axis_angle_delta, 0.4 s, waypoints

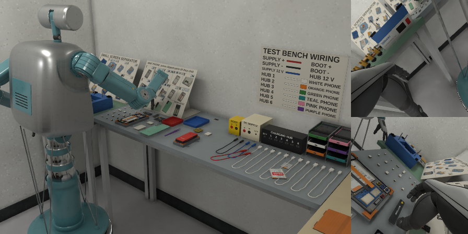R 540 -118 850, 2 0 -100, 1 100 0, 56, tips 15 11 124, 21 82 125, 4 83 125. L 80 305 720, 0 0 -100, -100 -1 0, 96, tips 15 12 123, 21 -106 124, 4 -106 125. Base. Camera -846 -1575 1543, 70 62 -36, 66 -75 -1

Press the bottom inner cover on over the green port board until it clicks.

right position: -0.6 0.1 -1.5; gripper: 5.6; thumb: 0.0 0.0 0.0; index: 0.0 0.0 0.0; middle: 0.0 0.0 0.0
base: 0.0 0.0 0.0
